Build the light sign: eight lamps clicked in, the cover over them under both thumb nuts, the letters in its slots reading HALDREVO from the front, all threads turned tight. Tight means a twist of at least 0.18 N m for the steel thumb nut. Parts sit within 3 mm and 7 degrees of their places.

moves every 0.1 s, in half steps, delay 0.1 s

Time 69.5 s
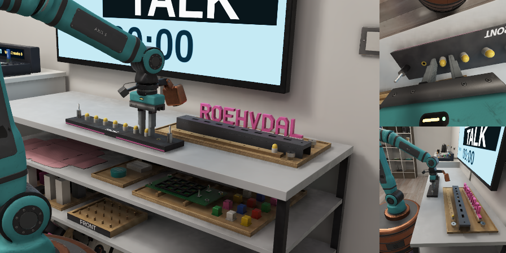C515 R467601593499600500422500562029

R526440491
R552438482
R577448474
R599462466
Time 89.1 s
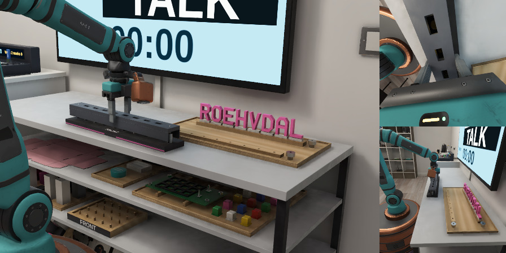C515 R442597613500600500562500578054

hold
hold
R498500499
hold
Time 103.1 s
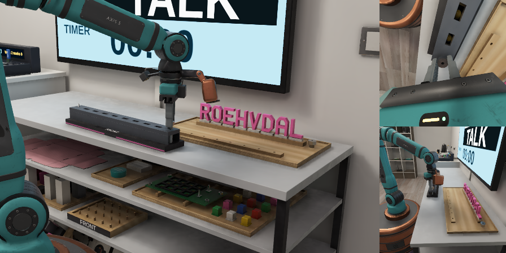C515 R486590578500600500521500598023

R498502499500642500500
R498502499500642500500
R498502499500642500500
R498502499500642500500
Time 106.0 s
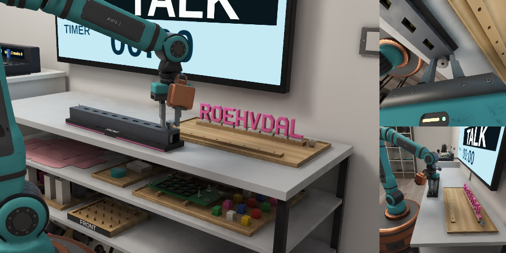C515 R486591578500600500583500555034

R498498499501368498500
R498498499500366500500
R500498500500366500500
R500498500500366500500
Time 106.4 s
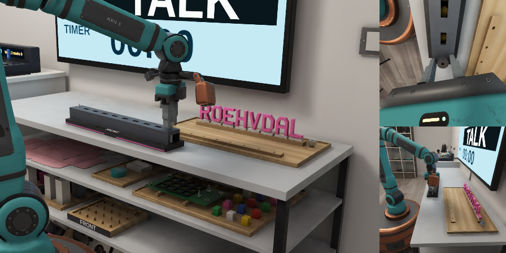C515 R486591578500600500531500595034

R498498499501368498500
R498498499501368498500
R498498499501368498500
R498498499500366500500
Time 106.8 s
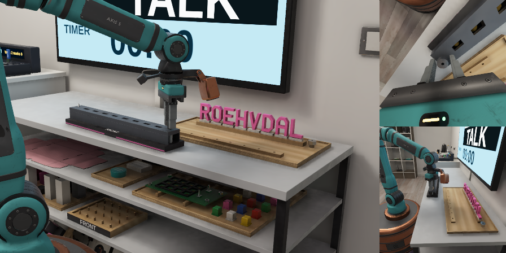C515 R486591578500600500456500590034

R498498499500366500500
R498498499500366500500
R498498499500368500500
R498498499500368500500
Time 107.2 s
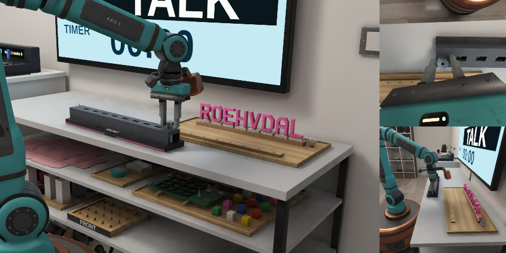C515 R486591578500600500405500533034

R498498499500368500500
R498498499500366500500
R500498500500366500500
R499498502499366502500
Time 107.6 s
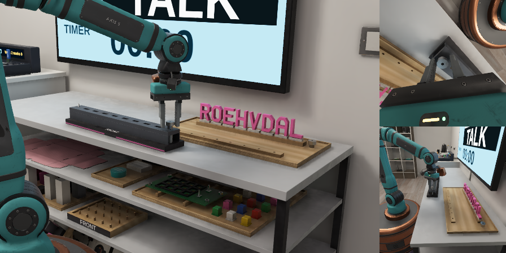C515 R486591578501600500409501458034

R499498502499368502500
R498498499499370502500
R498498499500386500500
R498498499500408500500
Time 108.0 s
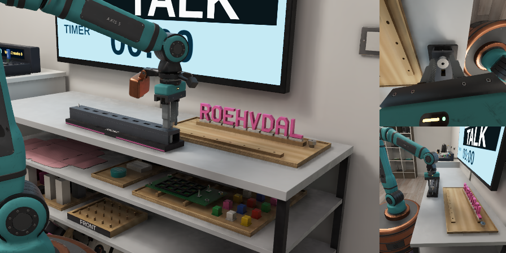C515 R486591578500600500464500407034

R498498499500442500500
hold
R498498499500490500500
R498498499500498500466
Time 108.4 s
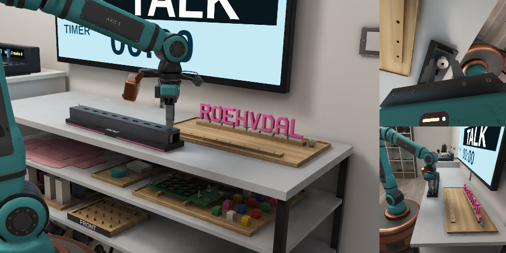C515 R486591578500600500497500400034

hold
hold
hold
R498498499500504500500
R498498499500528500500
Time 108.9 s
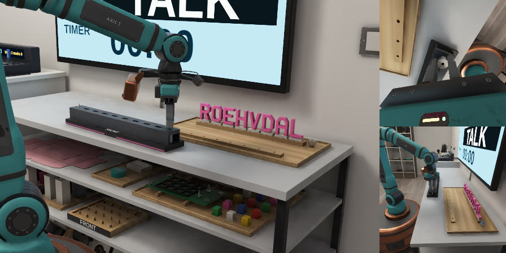C515 R486591578500600500497500400023

R498498499500558500500
R498498499500590500500
R498498499500612500500
R498498499500626500500
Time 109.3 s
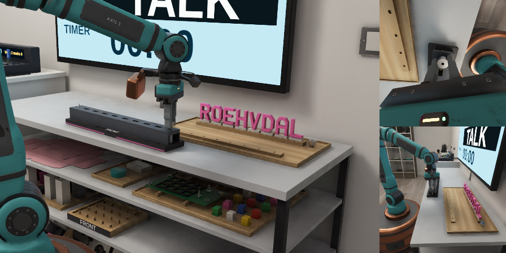C515 R486591578500600500455500411023

R498498499500632500500
R498496499500632500500
R498496499500632500500
R498496499500632500500
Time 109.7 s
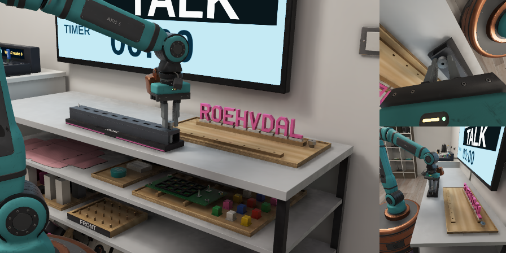C515 R486591578500600500409500458023

R498496499500634500500
R498496499500634500500
R498496499500634500500
R498496499500634500500
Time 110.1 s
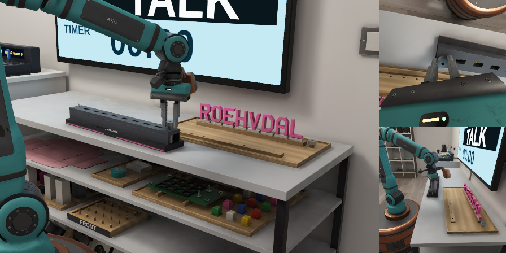C515 R486591578500600500406500533023

R498496499500634500500
R498496499500632500500
R498496499500632500500
R498496499500632500500
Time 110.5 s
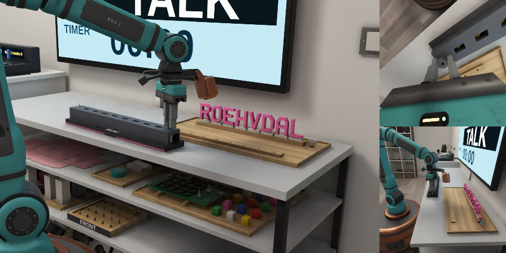C515 R486591578500600500456500590023

R498496499500634500500
R498496499500634500500
R498496499500634500500
R498496499500632500500
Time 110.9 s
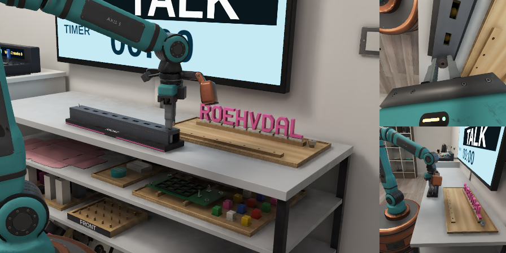C515 R486591578500600500531500595023

R498496499500632500500
R498496499500634500500
R498496499500634500500
R498496499500634500500
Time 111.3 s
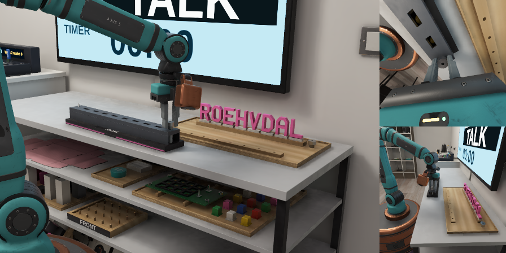C515 R486591578500600500589500546023

R498496499500632500500
R498496499500632500500
R498496499500630500500
R498496499500616500500
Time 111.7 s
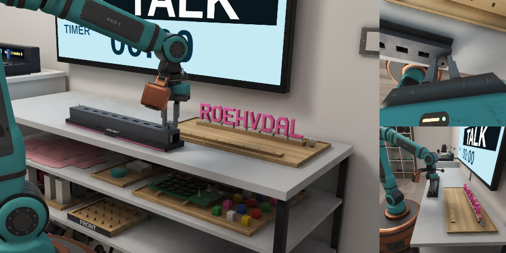C515 R486591578500600500596500472023

R498496499500594500500
R498496499500558500500
R498496499500530500500
hold
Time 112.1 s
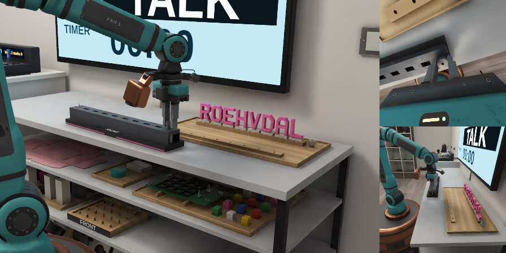C515 R486591578500600500570500429023

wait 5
R498494499
hold
hold
R498494499500500500511
hold
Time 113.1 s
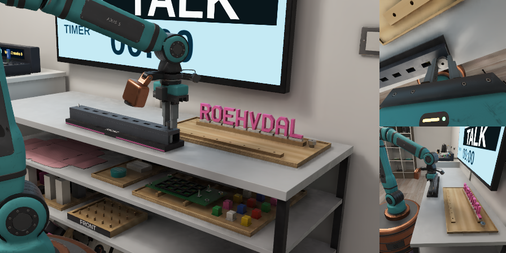C515 R486591578500600500568500427023

hold
hold
R498498499500484500500
R498498499500458500500
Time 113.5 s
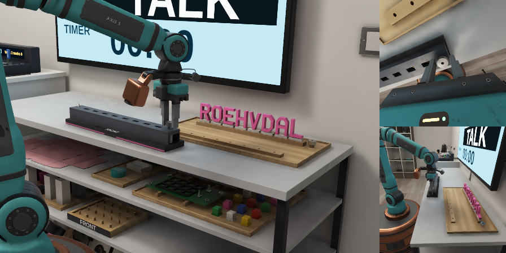C515 R486590578500600500569500427034

R498498499500426500500
R497498500500398500500
R497498500500378500500
R497498500500370500500
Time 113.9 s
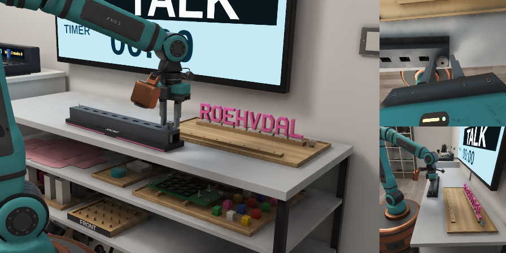C515 R486590578500600500593500463034

R498498499500368500500
R500498500500368500500
R498498499500366500500
R498498499501366498500
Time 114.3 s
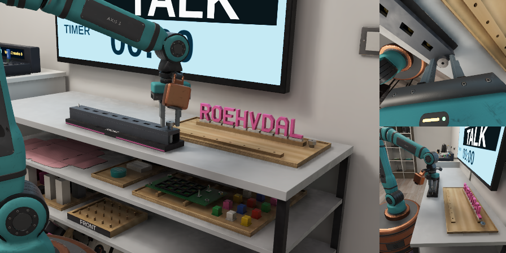C515 R486590578499600500593501538034

R498498499501366498500
R498498499501368498500
R498498499500368500500
R498498499500368500500
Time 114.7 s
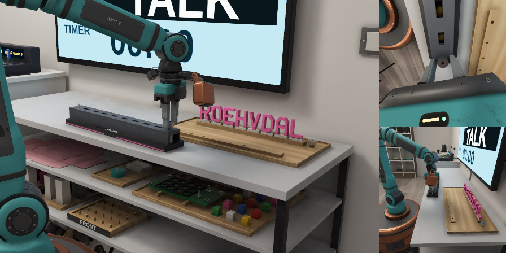C515 R486590578500600500540500592034

R498498499501366498500
R498498499501366498500
R498498499501366498500
R498498499500368500500
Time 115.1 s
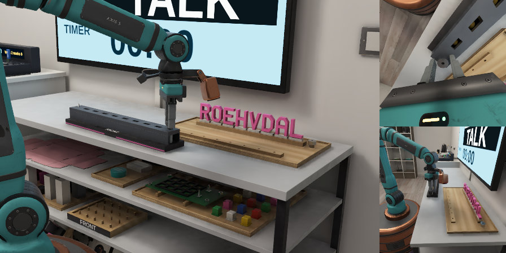C515 R486590578500600500464500593034

R499498502500368500500
R499498502500368500500
R498498499500366500500
R498498499500366500500
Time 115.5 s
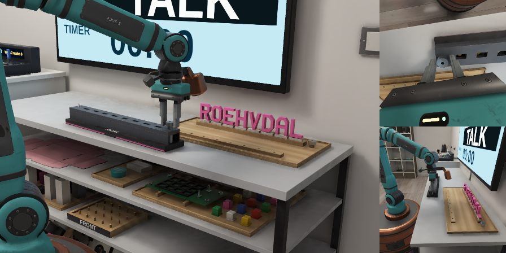C515 R486590578500600500409500542034

R498498499500366500500
R498498499500368500500
R498498499500368500500
R498498499500368500500
